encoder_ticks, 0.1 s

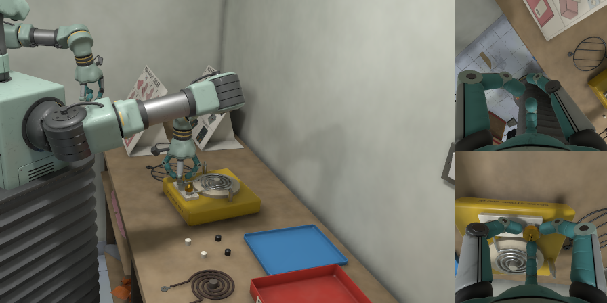R joints 107 37 -125 107 -104 73 -167, 479 -207 81, 0 0 -100, 86 52 0, 32, tips 0 -24 132, 20 12 133, -20 13 132. L joints 106 44 -96 106 -122 102 -14, 536 217 238, 26 0 -97, 68 -71 18, 10, tips 0 -1 147, 16 -9 108, -17 -9 108. Torso joints 351. Base. Camera -585 -945 756, 81 44 -40, 50 -86 8
3261,2469,621,3263,862,2881,144,32,0,-24,132,20,12,133,-20,13,132,3259,2547,957,3256,657,3213,1883,10,0,-1,147,16,-9,108,-17,-9,108,351,0,0,2048

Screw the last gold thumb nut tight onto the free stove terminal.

3260,2469,621,3262,862,2881,149,31,0,-22,132,18,11,133,-19,11,132,3259,2547,957,3256,657,3213,1883,10,0,-1,147,16,-10,109,-17,-9,108,351,0,0,2048
